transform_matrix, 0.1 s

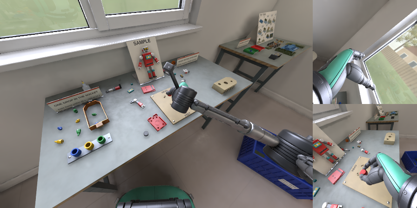R 563 -91 109, 56 40 -72, 58 -82 -1, 6, tips 15 32 124, 15 62 126, 7 45 63, -10 42 56, -22 41 51. L 396 397 528, 85 53 -2, 53 -85 -4, 96, tips 15 12 123, 21 -106 124, 4 -106 125, -13 -107 122, -28 -104 102. Base. Head -2 36. Camera 183 -3 455, 66 -3 -75, -4 -100 1
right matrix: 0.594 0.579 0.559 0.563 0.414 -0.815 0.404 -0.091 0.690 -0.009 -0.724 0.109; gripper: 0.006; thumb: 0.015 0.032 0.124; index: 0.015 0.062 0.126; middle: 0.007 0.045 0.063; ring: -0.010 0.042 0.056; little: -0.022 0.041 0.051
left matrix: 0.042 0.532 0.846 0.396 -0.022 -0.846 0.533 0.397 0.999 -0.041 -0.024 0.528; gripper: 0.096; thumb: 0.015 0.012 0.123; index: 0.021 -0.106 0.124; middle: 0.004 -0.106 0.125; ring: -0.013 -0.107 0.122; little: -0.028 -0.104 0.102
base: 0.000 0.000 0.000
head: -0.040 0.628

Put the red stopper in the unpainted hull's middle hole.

right matrix: 0.626 0.498 0.600 0.604 0.362 -0.867 0.342 -0.136 0.691 0.003 -0.723 0.110; gripper: 0.000; thumb: 0.016 0.044 0.121; index: 0.018 0.049 0.122; little: -0.021 0.041 0.051
left matrix: 0.042 0.533 0.845 0.396 -0.022 -0.845 0.534 0.397 0.999 -0.041 -0.024 0.528
